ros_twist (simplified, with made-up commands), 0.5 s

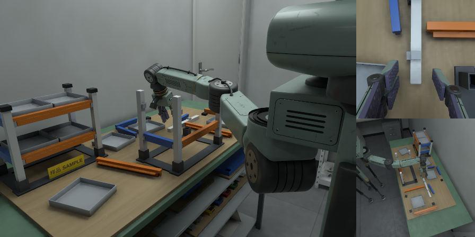R 836 -403 79, 0 -39 -92, -100 0 1, 50. Base. Camera 102 500 461, 58 -76 -31, -80 -60 -1

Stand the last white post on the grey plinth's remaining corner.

twist: {linear: {x: -0.002, y: -0.003, z: -0.059}, angular: {x: 0.00, y: 0.00, z: 0.00}}
gripper: {position: 0.033}
cmd_vel: {linear: {x: 0.000, y: 0.000}, angular: {z: 0.000}}
